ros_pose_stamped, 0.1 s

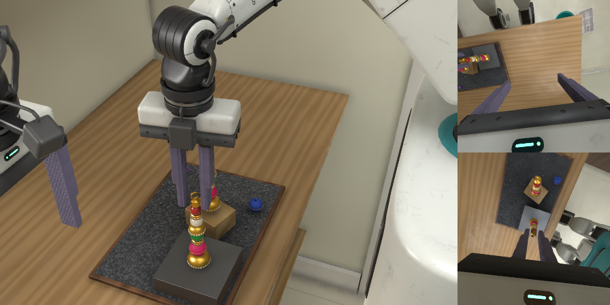R 415 -88 188, 0 0 -100, -98 -19 0, 24. L 497 148 267, 0 0 -100, 0 100 0, 128. Base. Camera 147 403 692, 32 -73 -60, -92 -39 -1
right_pose: {position: {x: 0.4152, y: -0.0883, z: 0.1875}, orientation: {x: -0.772, y: 0.636, z: -0.002, w: 0.001}}
right_gripper: {position: 0.0241}
left_pose: {position: {x: 0.4972, y: 0.1475, z: 0.2671}, orientation: {x: 0.001, y: -1.000, z: 0.000, w: 0.000}}
left_gripper: {position: 0.1280}
base: {forward: 0.0000, left: 0.0000, turn_left: 0.000}

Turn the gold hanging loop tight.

right_pose: {position: {x: 0.4155, y: -0.0885, z: 0.1865}, orientation: {x: -0.895, y: 0.446, z: -0.001, w: 0.001}}
left_pose: {position: {x: 0.4972, y: 0.1474, z: 0.2672}, orientation: {x: 0.001, y: -1.000, z: 0.000, w: 0.000}}
base: {forward: -0.0001, left: -0.0001, turn_left: 0.000}
